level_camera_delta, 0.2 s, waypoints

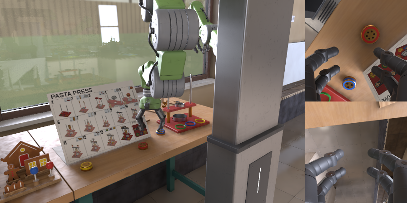R 312 130 1566, 22 96 15, -55 0 84, 39, tips 18 -28 147, 18 27 147, -18 27 146, -18 -27 146. L -14 421 1015, 1 100 -1, -98 1 20, 58, tips 19 37 147, 18 -37 146, -18 -37 147, -18 37 147. Base. Camera 509, -1 28 96, 100 2 0

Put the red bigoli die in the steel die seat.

R500500500500500500499t500500500i500500500m500500501r500500500 L468521478501500501501i500499500m500500500r500500500 B500500500
